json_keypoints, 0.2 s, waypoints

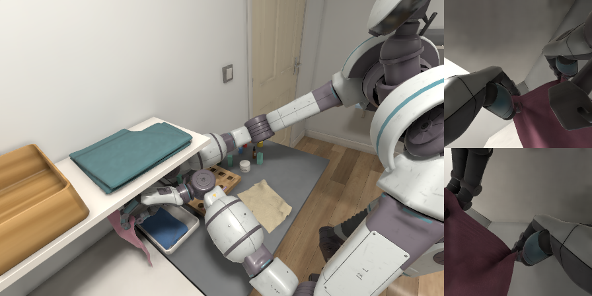R 946 251 226, 60 61 -52, 37 37 85, 0, tips 18 48 154, 30 59 154, 5 60 154. L 783 313 226, 56 58 -59, -42 -42 -81, 0, tips 22 -52 150, 29 -69 153, 6 -68 152. Base. Camera 352 606 755, 28 -78 -57, -96 -27 -9
{"right": {"points": [873.9, 178.0, 288.6, 942.2, 247.4, 217.7, 949.6, 254.7, 234.8], "thumb": [18.3, 47.8, 153.7], "index": [30.4, 58.9, 153.7], "middle": [5.4, 60.2, 154.1]}, "left": {"points": [715.4, 243.5, 297.0, 778.9, 308.6, 218.0, 787.2, 316.9, 234.2], "thumb": [21.9, -52.4, 150.4], "index": [29.3, -69.0, 153.2], "middle": [6.2, -67.7, 152.2]}, "base": [0.0, 0.0, 0.000]}

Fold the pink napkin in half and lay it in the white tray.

{"right": {"points": [875.6, 177.6, 280.2, 940.6, 243.7, 203.3, 948.8, 251.9, 219.9], "thumb": [22.8, 67.5, 147.5], "index": [29.0, 48.9, 149.3], "middle": [5.8, 55.1, 152.1]}, "left": {"points": [716.0, 241.8, 287.2, 777.4, 304.3, 204.6, 786.2, 313.2, 220.3], "thumb": [23.2, -60.0, 147.6], "index": [29.1, -61.4, 150.4], "middle": [6.3, -67.5, 152.8]}, "base": [-0.2, 0.0, 0.000]}
